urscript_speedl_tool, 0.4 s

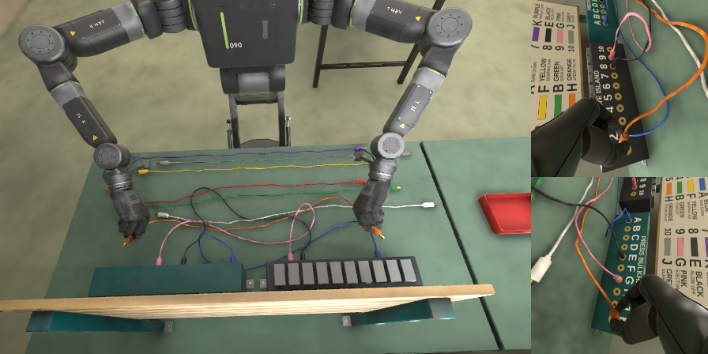R -394 718 232, -38 69 -62, 85 -1 -53, 1, tips 14 35 124, 16 58 125, 7 45 63, -10 43 56, -22 42 51. L 278 719 251, 38 69 -61, 84 1 54, 1, tips 15 -35 124, 16 -59 125, 7 -45 62, -10 -43 56, -22 -41 51. Base. Camera 809, -3 87 50, 100 3 0

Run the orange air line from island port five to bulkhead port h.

speedl(in_tool([-0.004, 0.068, 0.011, -0.50, 0.01, -0.48]), a=5) # right
rq_move(254) # right
set_thumb([0.000, -0.006, 0.003]) # right
set_index([-0.002, 0.005, 0.003]) # right
set_middle([0.000, 0.000, 0.000]) # right
set_ring([0.000, 0.000, 0.000]) # right
set_little([0.000, 0.000, 0.000]) # right
speedl(in_tool([0.017, -0.123, -0.010, 0.46, 0.01, 0.44]), a=5) # left
rq_move(255) # left
set_thumb([0.000, 0.000, 0.000]) # left
set_index([0.000, 0.000, 0.000]) # left
set_middle([0.000, 0.000, 0.000]) # left
set_ring([0.000, 0.000, 0.000]) # left
set_little([0.000, 0.000, 0.000]) # left
set_base([0.000, 0.000, 0.000])
